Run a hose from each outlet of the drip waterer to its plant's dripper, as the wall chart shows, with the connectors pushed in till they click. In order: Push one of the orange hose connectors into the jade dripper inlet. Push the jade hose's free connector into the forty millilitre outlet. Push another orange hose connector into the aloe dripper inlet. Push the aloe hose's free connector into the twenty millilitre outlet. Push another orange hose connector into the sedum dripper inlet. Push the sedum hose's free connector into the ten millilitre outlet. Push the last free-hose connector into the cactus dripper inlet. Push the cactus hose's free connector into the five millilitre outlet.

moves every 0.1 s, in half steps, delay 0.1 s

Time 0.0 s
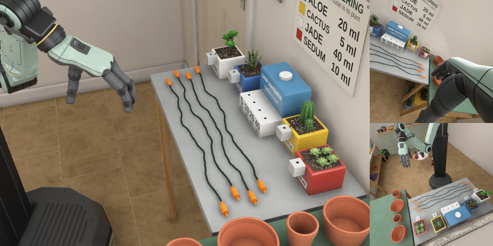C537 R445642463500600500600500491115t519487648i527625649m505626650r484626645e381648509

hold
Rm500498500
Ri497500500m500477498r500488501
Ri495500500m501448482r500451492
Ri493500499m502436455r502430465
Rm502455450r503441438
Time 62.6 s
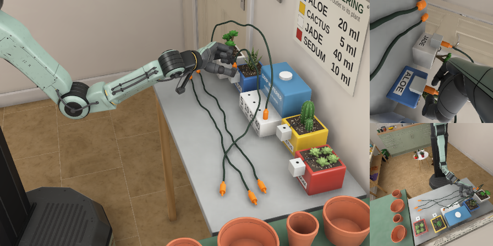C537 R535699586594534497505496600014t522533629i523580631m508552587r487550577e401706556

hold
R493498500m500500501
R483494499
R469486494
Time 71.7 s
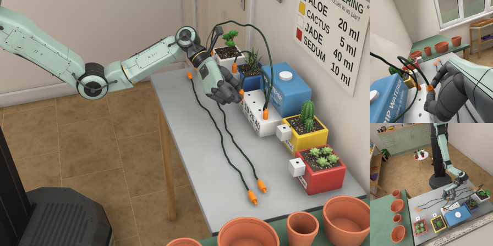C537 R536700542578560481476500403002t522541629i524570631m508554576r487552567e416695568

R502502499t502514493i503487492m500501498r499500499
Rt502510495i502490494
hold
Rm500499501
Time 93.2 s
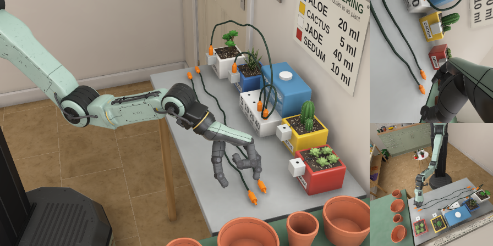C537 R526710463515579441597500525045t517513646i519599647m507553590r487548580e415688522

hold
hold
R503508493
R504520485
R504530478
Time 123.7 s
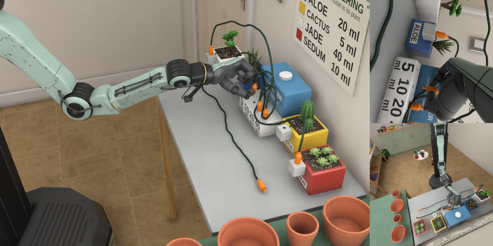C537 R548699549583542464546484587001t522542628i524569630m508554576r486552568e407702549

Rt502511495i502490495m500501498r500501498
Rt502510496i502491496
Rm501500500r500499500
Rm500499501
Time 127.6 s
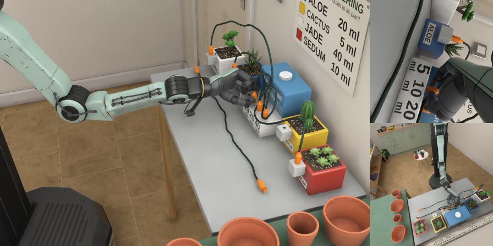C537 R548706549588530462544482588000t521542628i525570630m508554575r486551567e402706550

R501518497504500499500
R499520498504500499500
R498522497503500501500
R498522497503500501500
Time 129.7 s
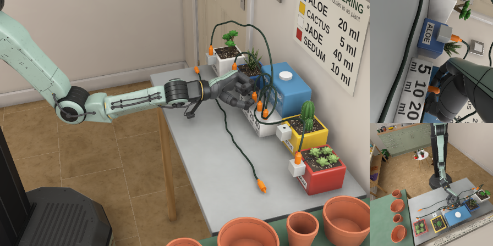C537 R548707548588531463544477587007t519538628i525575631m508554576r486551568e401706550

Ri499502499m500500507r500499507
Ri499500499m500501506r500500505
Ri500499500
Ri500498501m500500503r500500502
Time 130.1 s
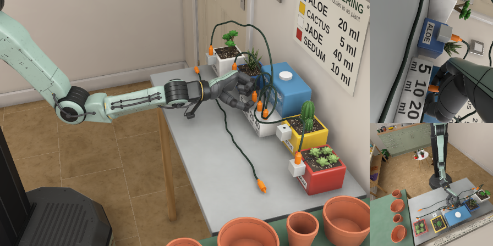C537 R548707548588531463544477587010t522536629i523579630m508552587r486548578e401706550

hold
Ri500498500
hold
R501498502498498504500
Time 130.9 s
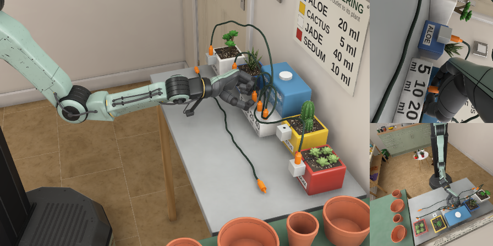C537 R548707549586538465543486589009t522536629i523576631m508552590r486548580e405703549

R502494503487494528500i500498500
R502496503490494521500t500504500i501495500
R504496502494496516500i501495500
R503498501497498509500i501495500
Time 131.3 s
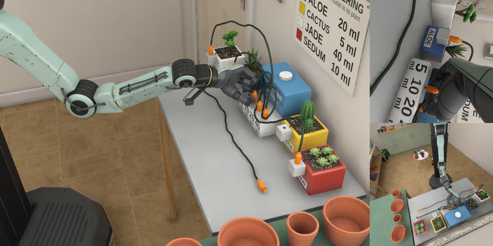C537 R548706549580548464540501591007t522537629i524574631m508552590r486548580e411699549

Rt500502500i500501500
hold
R500500500t501502498i501494497m500500499
Rt501510494i502485493m500500497r500501497
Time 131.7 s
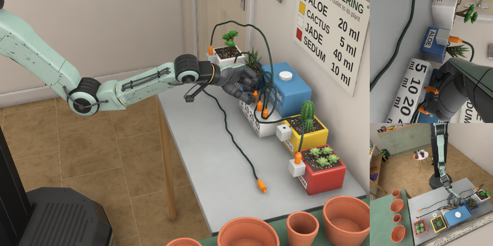C537 R548706549578551464540504592003t522540629i524573631m508552590r486548580e412698549

Rt503517490i504479489m500499496r500500496
Rt502519489i504479488m500500496
Rm500500496r500500497
Rt502520489m500500496r500500497
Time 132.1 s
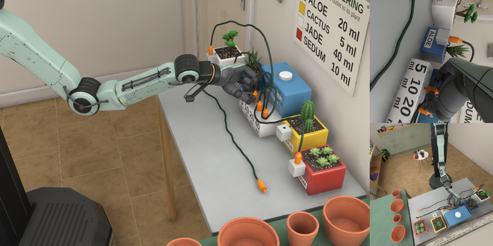C537 R548706549578551464540504592000t523542628i524569630m508552586r486548576e413698549

Ri504479487m500500496r500500497
Rm500500496r500501497
Rm500500496r500501497
hold
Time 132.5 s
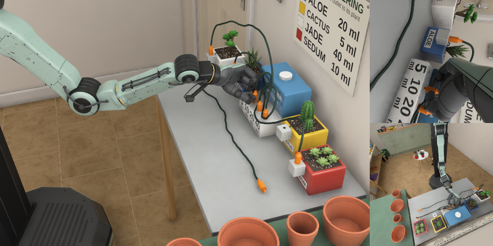C537 R548706549578551464540504592000t522542628i524569630m508552580r486549572e412698549

Rt503520489m500501497r500501497
hold
hold
R501504497504500495500m500501499r500502499
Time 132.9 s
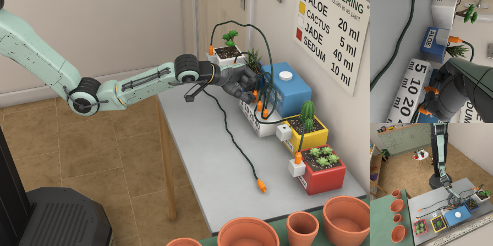C537 R548706549578551464540504592000t522542628i524569630m508553576r486550569e412698549

R499506496509500492500
R498510497508500494500
R498512497
R499516498
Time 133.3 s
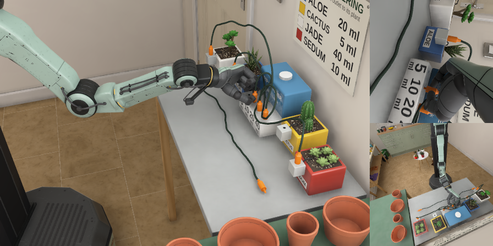C537 R548706549580549466540497592001t522542628i524569630m508554576r486552568e410699548

R501518497502500499500
R499520496504500499500
R498522494504500499500
R498524494504500499500
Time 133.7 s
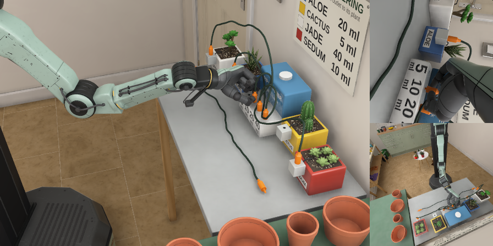C537 R548707549581549467540495592001t522542628i524569630m508554576r486552568e410700548

R499526496506500498500
R499528496
R499530496
R501530497
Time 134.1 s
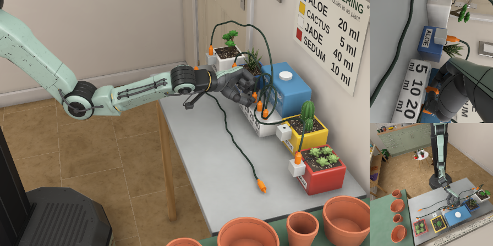C537 R548707549582548469540491591000t521542628i524570631m508554576r486552568e409701548

hold
hold
R502510499494500506500t502510495i502488494
R503498501488500508500t501500500i500499500
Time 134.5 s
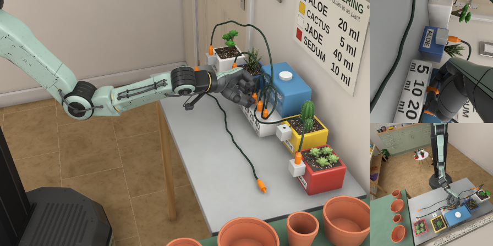C537 R548708549582548469540491591000t521542628i524570631m508554576r486552568e409701548

R503498501489500505500t500499500i500501500
R502498499
Rt499500500
Rt499499500i500501500
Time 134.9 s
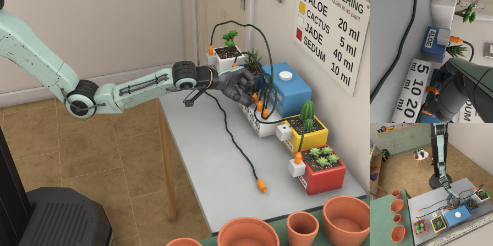C537 R548708549580549466540498592003t522540628i524572631m508554576r486552568e410700548

Rt499495500i499505500m500500501r500500501
Rt500491502i499509500m500499506r500498505
Rt501493500i499508499m500498509r500499506
Rt501498500i499503500m500498509r500499507
Rm500500507r500499508
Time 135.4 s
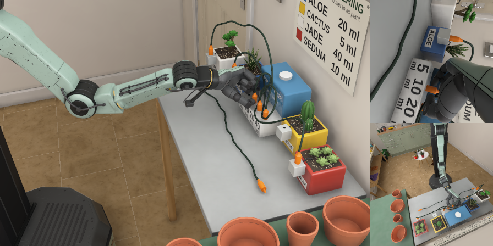C537 R548708548580549466540498592014t521533629i523580630m508553581r486550572e410700548

Ri500499500m500501505r500498509
Ri500499500r500498508
Rr500499506
Rr500500503
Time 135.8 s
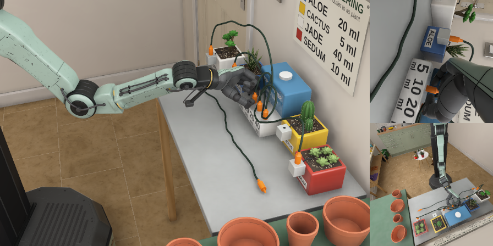C537 R548708549580549466540498592014t522534629i523579631m508553589r487548582e410700548

hold
Rr500501500
R495496503r500501499
R487492506r500501498
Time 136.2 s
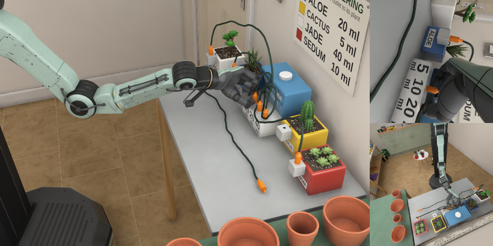C537 R548708549580549466540498592013t522534629i523579631m508553589r487548584e410700548

R474482505501500502500r500500498
R460472501r500500498
R443456487501504502500r500500498
R429442473501506502500
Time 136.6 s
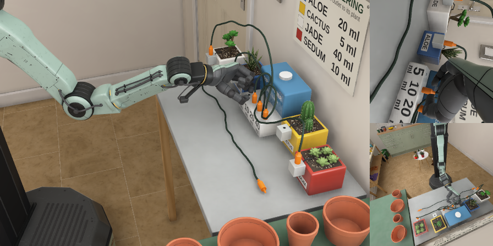C537 R542704550580549466540497592013t522534629i523579631m508553589r487548581e407702549

R420432460502506503500
R415426448502508503500
R415424441502510503500
R418432439503514505500
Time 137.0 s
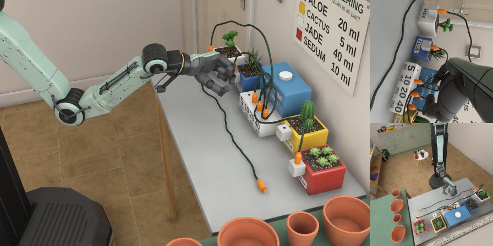C537 R523687540578551463545497589013t522534629i523579631m508553589r487549580e399707545

R435448428506520508500
R454468413509526511500
R473492395513534513500
R492514383514542514500
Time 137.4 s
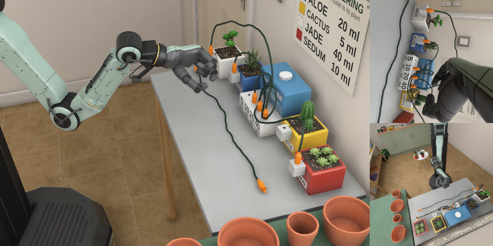C537 R509677522568557454559494580013t522534629i523579631m508553589r487549580e400705538

R512528384512544514500
R527536393512540514500
R549548407511536512500
R568556421508532509500
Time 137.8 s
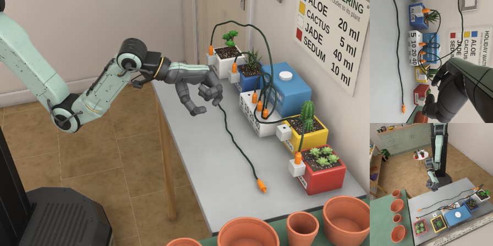C537 R512685497545569443581494558013t522534629i523579631m508553589r487549580e405700532

R575558436507526507500
R574554448504520507500
R570552453503518505500
R563552458504518502500
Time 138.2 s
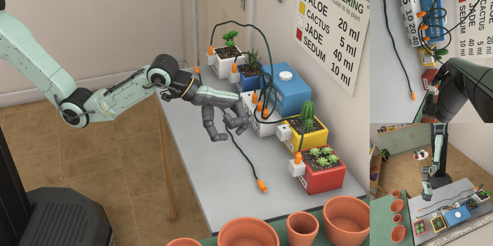C537 R525696484531574441590497543013t522534629i523579631m508553589r487549580e413694530

R558554461504516502500
R549554465504514502500
R538550470504514502500
R521538481504510502500
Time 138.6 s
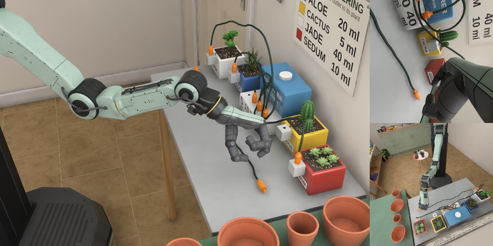C537 R537708475520578440595499531013t522534629i523579631m508553589r487549580e421684527

R508524490501506502500
R502514496
R502508499
hold
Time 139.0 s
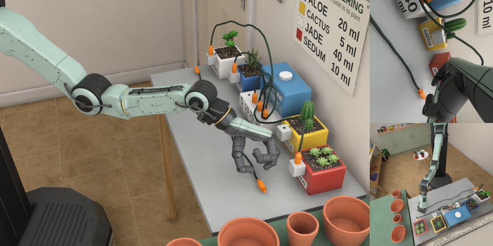C537 R540714472515579441597500525013t522534629i523579631m508553589r487549580e424681526

hold
hold
R501510494
R503520486
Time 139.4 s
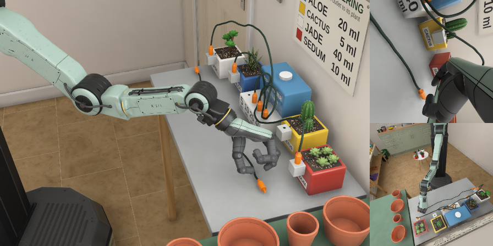C537 R540715472515579440597500525013t522534629i523579631m508553589r487549580e424681526

R504530478
R506536477
R505532482
R502524492t500502500i500498500
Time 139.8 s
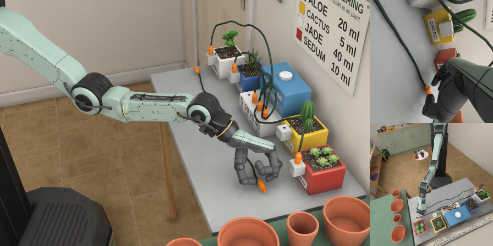C537 R541722467515579440597501525013t522534629i523579631m508553589r487549580e425678523

R500516500t501505500i501495500
R500512500i501495500
R498510501t500503500i501495500
Ri501495500
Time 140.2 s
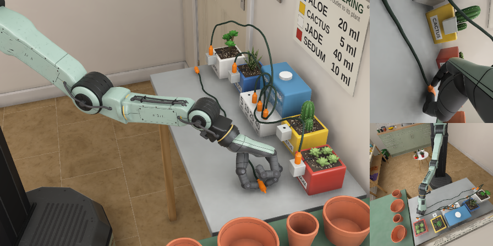C537 R542724467516579440597500525007t523538629i524576630m508553589r487549580e425678523

Rt500501500i501495500
Rt500502500i501495500
Rt500502500i500495500
Rt500499500i499500500
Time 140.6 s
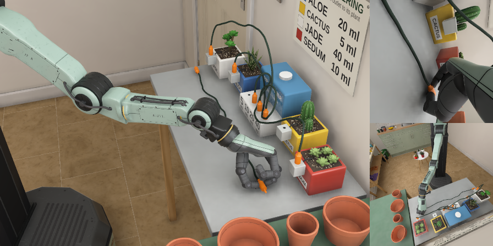C537 R542724467516579440597499525004t522539629i524571630m508553589r487549580e425678523

Rt500503498i500496498m500500499r500500498
Rt501509496i502492496m500500496r500500496
Rt501512494i502488494
Ri502489495m500500496r500500496
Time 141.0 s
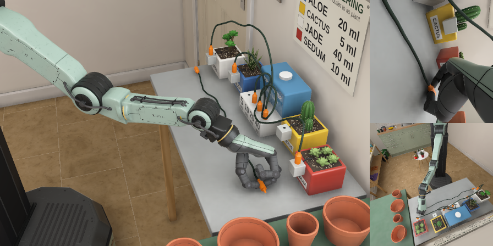C537 R542724467516579440597499525002t522541628i524571630m508553587r487549577e425678523

R497506499t501512495i502488495m500500496r500500497
R497500499m500500496r500500497
R497488499m500500496r500501497
R500476500t502512494m500500496r500501497
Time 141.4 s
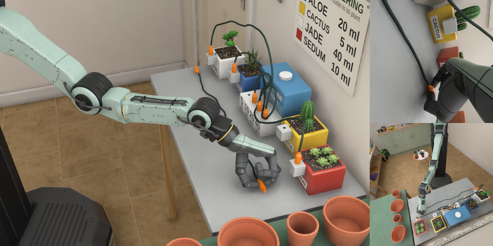C537 R541723467515579441597500525002t522541628i524570631m508553581r487549573e425678523

R500474500t502508496i502491496r500501497
R500480500t501505498i501495498m500500497r500501497
R500490500m500501497r500501497
R500496500i501495497r500501498
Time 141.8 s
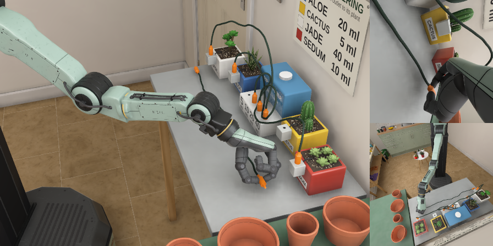C537 R541719467515579440597500525002t522540628i524570631m508553577r487550569e425678523

R500498500r500501499
hold
hold
hold
R492490498507504496500t501508496i501492496
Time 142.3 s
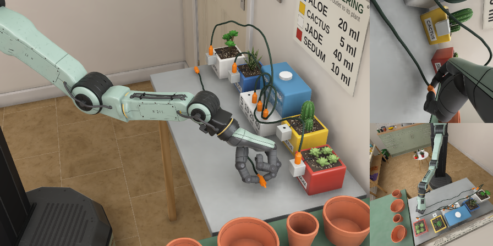C537 R541719467515579440597500525003t522540628i525570630m508554576r486551568e425678523

R483476497513510491500t501509496i501491496
R473462496523518487500t501510495i501490495
R467450498529526483500t501512494i502488493
R466444503536532478500t502514493i503486492
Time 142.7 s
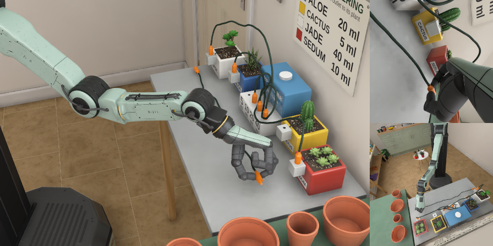C537 R538714467516583447598492517003t522540628i524570631m508554576r486551568e422681522

R466442511539534476500t502517492i503484491
R468444517541534475500t503519490i504482489
R470446520541536475500t503521489i504481488
R470446520542536477500
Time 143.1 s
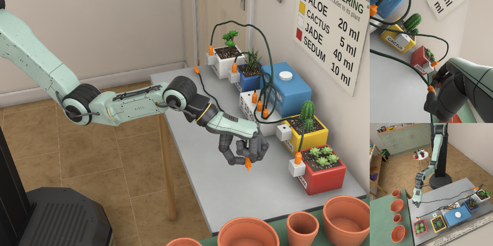C537 R531702470522592468595473488003t522541629i524570631m508554576r486551568e416687522

R470448520542536477500
R471448522541536475500i504480487
R476454526541536475500
R491464530542534477500
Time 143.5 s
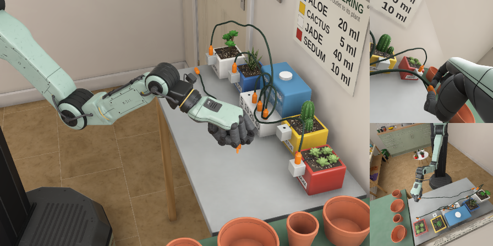C537 R525690475535593490581465453002t522541629i525570631m508554576r486551568e412692524

R508480538540534478500
R530498545539536476500
R544510552541536475500
R551518555539534476500
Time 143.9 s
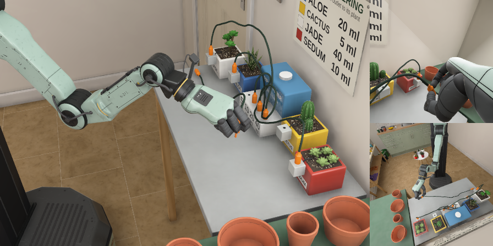C537 R527685484552585506558471424002t522541629i524570631m508554576r486551568e411695529

R553520554538534477500
R553520554537532476500
R552520552535530477500
R545522542528524481500
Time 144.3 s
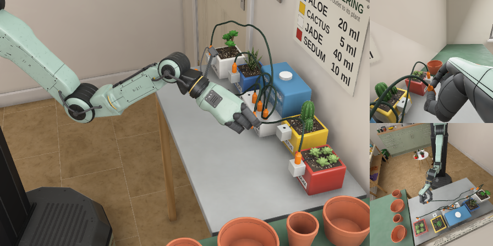C537 R540689496569571515532488406002t522541629i524570631m508554576r486551568e414695536

R537520530518518488500
R523514516510510493500t503519489i504481488
R512508507t503515492i503485491r500501499
R506506501
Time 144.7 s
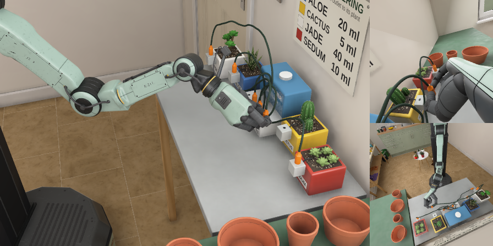C537 R548692503578561515518501402002t522541629i524570631m508554576r486551568e417693541

R503504501t502511495i502489494m500501499
Rt502509496i502491495
R500500500
Rm500499500
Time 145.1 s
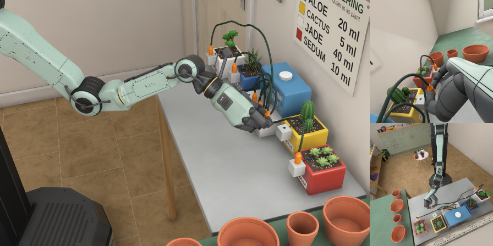C537 R549693504578561515518501402003t522541629i524570631m508555575r486552567e418692541

R500500500502500499500
hold
hold
hold
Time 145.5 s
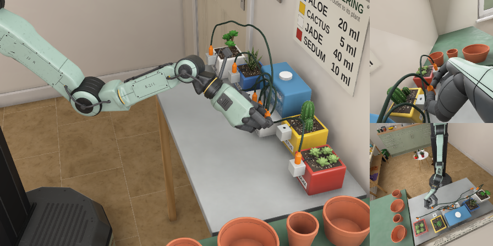C537 R549693504578560515518501402002t523541629i525570631m508554575r486552567e418693541

hold
hold
hold
hold
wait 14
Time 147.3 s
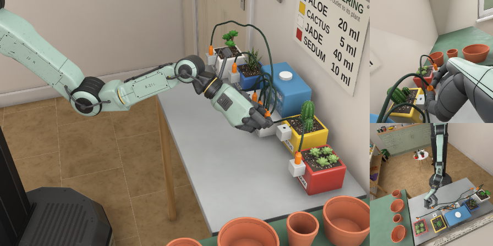C537 R549693504578560515518501402002t523541629i525570631m508554575r486552567e417693541

hold
hold
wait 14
R511500502
R521500506
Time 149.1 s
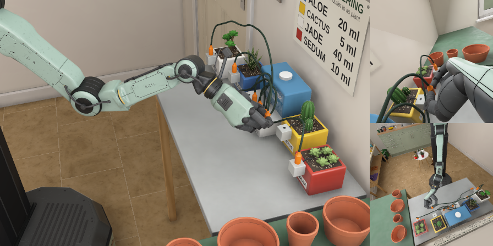C537 R550693504578560515518501402002t523541629i525570631m508554575r486552567e418692541

R526500507499500498500
R526500507
R523502506499500498500
R525504505
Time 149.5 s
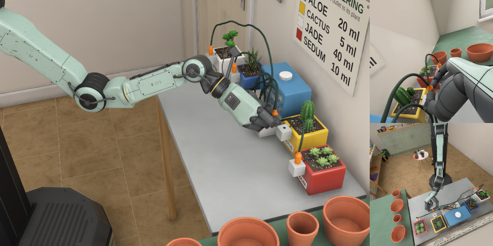C537 R556694505579560515518500402002t523541629i525570631m508554575r486552567e422688541

R525508505499500498500
R523510506t501510495i502489494m500500501r500499501
R518508505t501511495i502489495
R514508503501502497500t501510495
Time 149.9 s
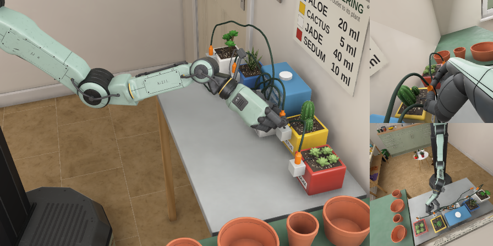C537 R561695506579559514518500402002t523541629i525570631m508554575r487552567e424686542

R510506501
R506504501500500500500t501511495
R503506501
R500510500
